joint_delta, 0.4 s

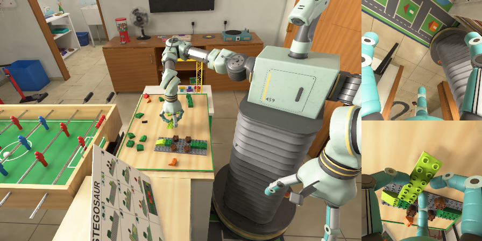R joints 53 100 -67 134 -122 92 82, 242 -452 67, -1 0 -100, -28 96 0, 33, tips 0 -30 133, 18 13 130, -18 13 131. L joints 111 26 -98 81 -110 117 -74, 530 137 261, 0 0 -100, 0 -100 0, 142, tips 0 82 147, 71 -41 147, -71 -41 147. Torso joints 292. Base. Camera 862 31 708, -64 -45 -62, -54 84 -5

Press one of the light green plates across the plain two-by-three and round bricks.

R531302569551398703563485t500506497i499497499m501497499 L500500500501500500501500 B500500500
